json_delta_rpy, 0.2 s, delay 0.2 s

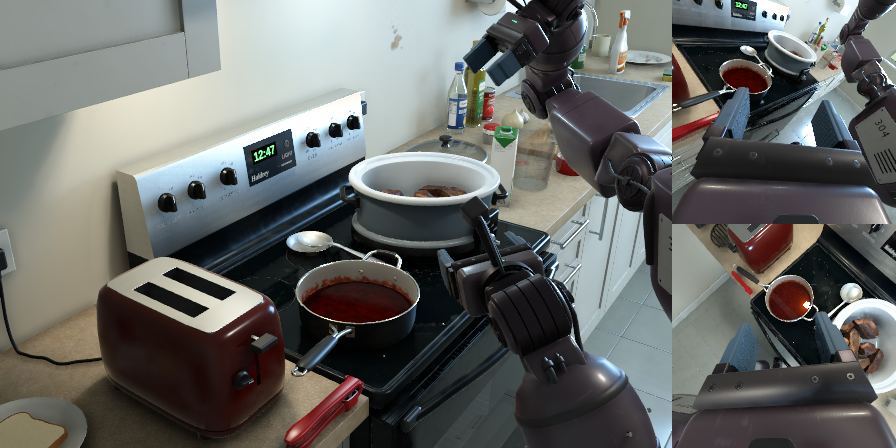R 398 -358 479, 76 12 -64, 19 -98 4, 71. L 542 66 341, -3 -99 -13, -98 0 21, 78. Camera 845 840 778, -14 -89 -43, -99 15 0

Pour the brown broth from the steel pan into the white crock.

{"right": {"position": {"x": 15.2, "y": -4.3, "z": -23.7}, "rotation": {"roll": -0.9, "pitch": 4.5, "yaw": -5.2}, "grip": 0.61}, "left": {"position": {"x": 14.3, "y": -1.8, "z": -20.4}, "rotation": {"roll": -1.1, "pitch": 7.3, "yaw": 3.7}, "grip": 0.71}}
